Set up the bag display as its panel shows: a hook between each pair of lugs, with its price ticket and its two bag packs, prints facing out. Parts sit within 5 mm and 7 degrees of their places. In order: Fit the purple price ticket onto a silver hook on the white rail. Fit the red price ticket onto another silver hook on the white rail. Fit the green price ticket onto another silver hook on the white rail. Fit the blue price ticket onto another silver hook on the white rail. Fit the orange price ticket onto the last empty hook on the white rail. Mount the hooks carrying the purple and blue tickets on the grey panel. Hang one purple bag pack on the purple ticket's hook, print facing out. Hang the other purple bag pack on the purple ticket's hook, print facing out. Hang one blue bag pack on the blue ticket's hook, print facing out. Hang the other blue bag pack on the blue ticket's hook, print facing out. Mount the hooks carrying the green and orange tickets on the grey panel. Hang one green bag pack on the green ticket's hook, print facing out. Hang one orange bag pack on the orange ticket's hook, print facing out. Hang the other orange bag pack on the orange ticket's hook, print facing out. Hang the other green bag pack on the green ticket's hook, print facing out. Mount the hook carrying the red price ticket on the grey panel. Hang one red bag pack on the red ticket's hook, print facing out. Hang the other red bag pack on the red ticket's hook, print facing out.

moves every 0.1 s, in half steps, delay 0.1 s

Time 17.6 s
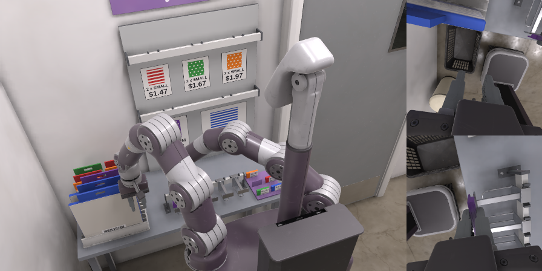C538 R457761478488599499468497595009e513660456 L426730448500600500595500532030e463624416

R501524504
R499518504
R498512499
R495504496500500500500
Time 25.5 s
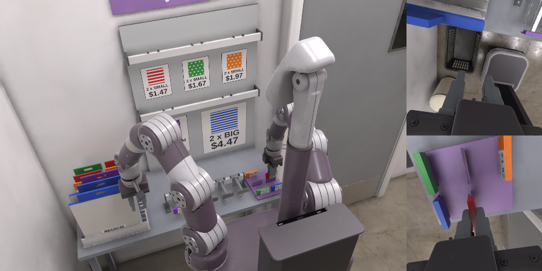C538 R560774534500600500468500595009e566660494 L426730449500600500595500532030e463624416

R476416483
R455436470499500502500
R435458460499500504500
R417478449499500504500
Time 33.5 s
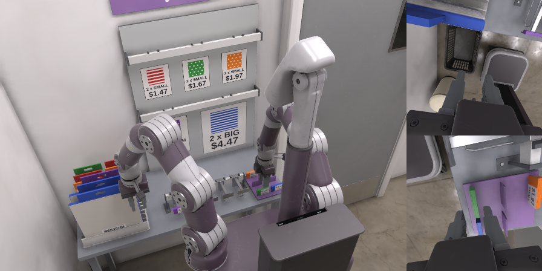C538 R548773514500600500468500595030e557652486 L426730448500600500595500532030e463624416

R502498499
R502500499
R502510501
R500524500498502499500
R500538500
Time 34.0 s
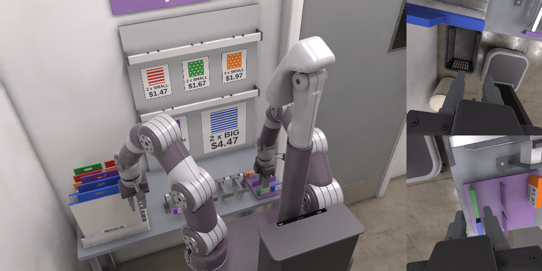C538 R548775514500600500468500595030e556654487 L426730448500600500595500532030e463624416

R500544500
R500538500
R501528498
R501514498
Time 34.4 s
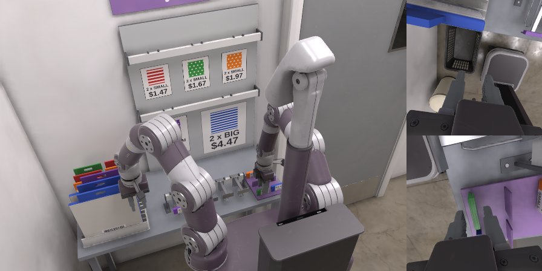C538 R548783514501600499469501595030e555661491 L426730449500600500595500532030e463624416

hold
hold
R502500499499500502477
hold
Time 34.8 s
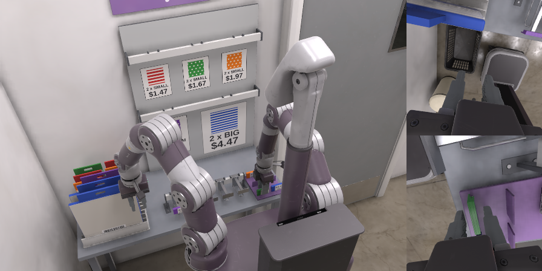C538 R548784514501600499468501595030e555661491 L426730448500600500595500532030e463624416

hold
R501498498
R501490498
R501478498
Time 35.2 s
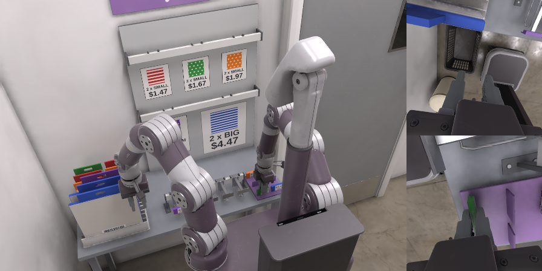C538 R548784514500600499468501595009e555662491 L426730449500600500595500532030e463624416

R501458498
R500434500
R495418496
R486414492
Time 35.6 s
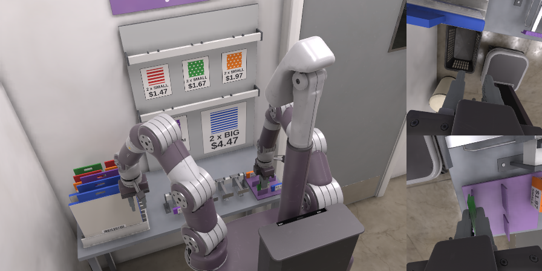C538 R547772514500600499468501595009e557651485 L426730448500600500595500532030e463624416

R465424484499500502500
R441446474499500504500
R423468465498500506500
R410488459498500506500
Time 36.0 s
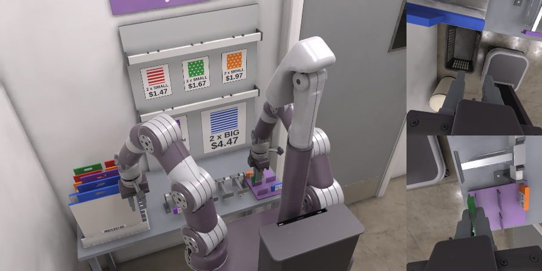C538 R538761510498600499468500595009e555643479 L426730448500600500595500532030e463624416

R401498454498500508500
R395502453500500508500
R393502452500500508500
R393502452498498508500
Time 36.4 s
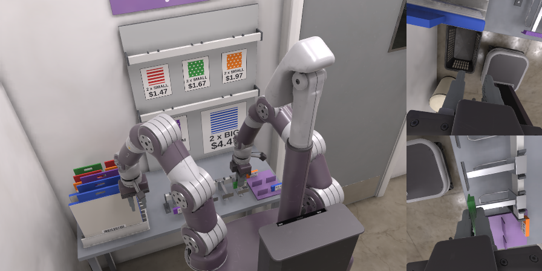C538 R515760500494600499468499595009e541644471 L426730448500600500595500532030e463624416

R399502454497500510500
R406502458499500510500
R425502465
R447500476
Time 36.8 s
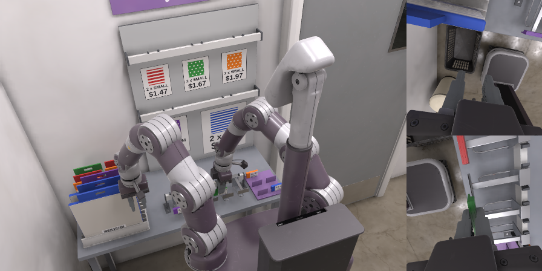C538 R497761493490599499468498595009e533646467 L426730448500600500595500532030e463624416

R471500485499500504500
R490498493
hold
hold
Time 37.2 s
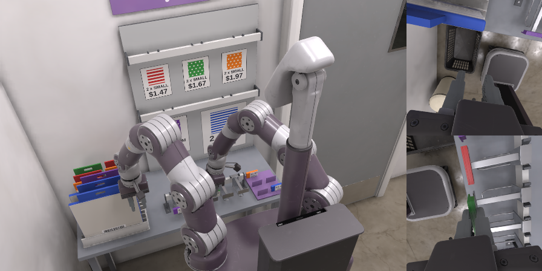C538 R492761490488599498468498595009e530647465 L426730448500600500595500532030e463624416

hold
R502510501
R502520501
R501524502
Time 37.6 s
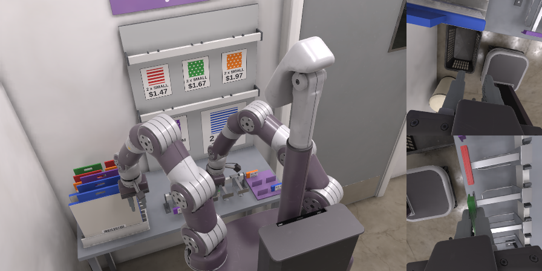C538 R492763490488599498468498595009e529649466 L426730448500600500595500532030e463624416

R501522504501500502500
R499516502
R499512498
R495506496501500498500
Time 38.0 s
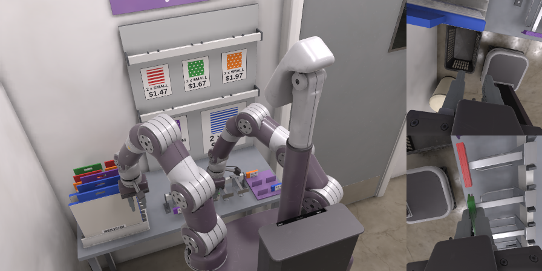C538 R491767491487599498468497595009e528652467 L426730448500600500595500532030e463624416

R495502496501500496500
R497500497504500495500
R501502498504500493500
R501502496503500490500
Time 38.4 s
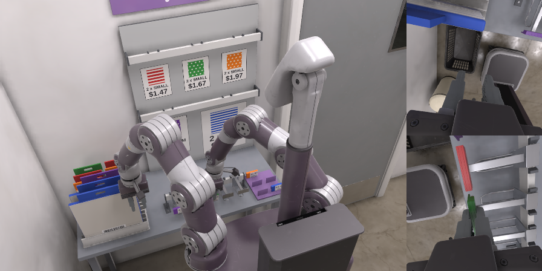C538 R490768491492600501468497595009e526653466 L426730448500600500595500532030e463624416

R501502498503500490500
R501504498503500490500
R502506499502500492500
R504510499
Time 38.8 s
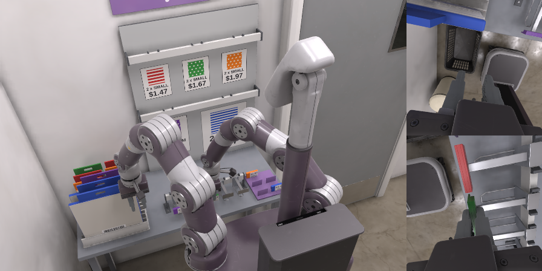C538 R490769491498600502468497595009e524654465 L426730448500600500595500532030e463624416

R506514500
hold
R504502499
hold
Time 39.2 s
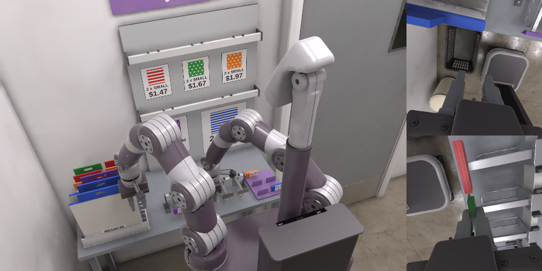C538 R491771491499600503468497595009e523656466 L426730448500600500595500532030e463624416

hold
R502498499500500500515
hold
hold
hold
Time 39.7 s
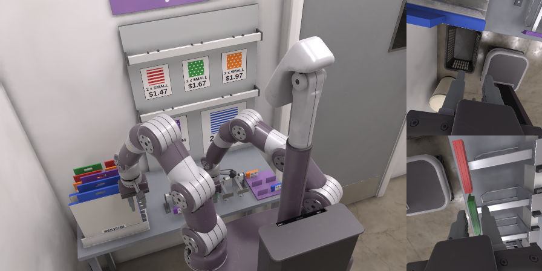C538 R491771491499600503468497595024e523656466 L426730448500600500595500532030e463624416

R500492500
R500480500
R508468500
R518458503
R530462511500500500506
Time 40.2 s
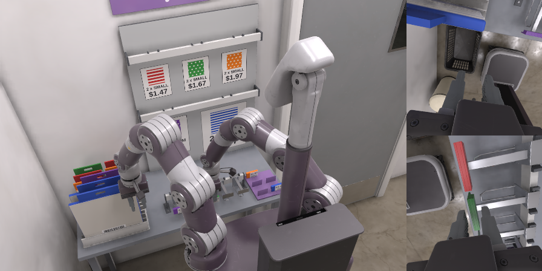C538 R492767491499600503468497595024e525651465 L426730448500600500595500532030e463624416

R547480518
R569494527
R588500534498500499500
R599500539
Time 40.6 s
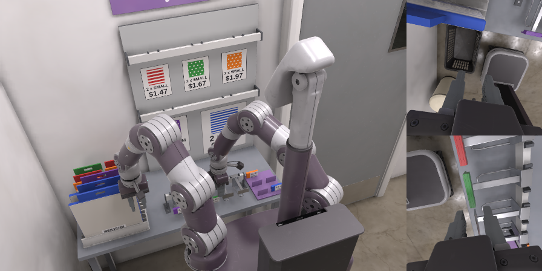C538 R503763495499600502468497595030e533647468 L426730448500600500595500532030e463624416

R605500541
R607502542499500498500
R607502540
R605506539
